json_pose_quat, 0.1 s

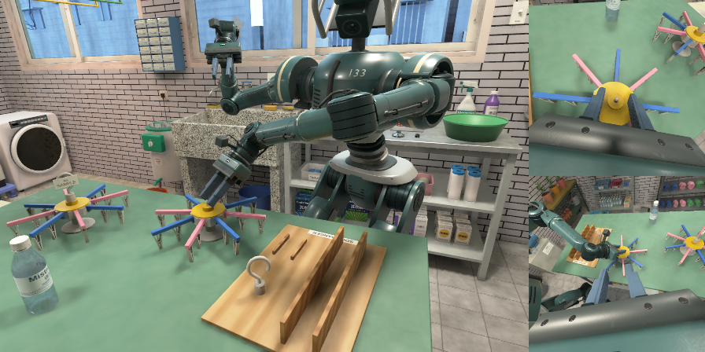R 310 -290 391, 56 56 -61, 71 -71 0, 30. L 506 -110 105, 73 -15 -67, -20 -98 0, 41. Base. Camera 896 559 462, -61 -70 -37, -74 67 -4
{"right": {"position": [0.310, -0.290, 0.391], "rotation": [0.167, -0.830, -0.343, -0.406], "gripper": 0.030}, "left": {"position": [0.506, -0.110, 0.105], "rotation": [0.040, 0.910, -0.092, 0.403], "gripper": 0.041}, "base": [0.000, 0.000, 0.000]}

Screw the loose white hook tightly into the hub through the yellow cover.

{"right": {"position": [0.310, -0.289, 0.391]}, "left": {"position": [0.514, -0.082, 0.127], "rotation": [0.045, 0.925, -0.117, 0.360], "gripper": 0.030}}
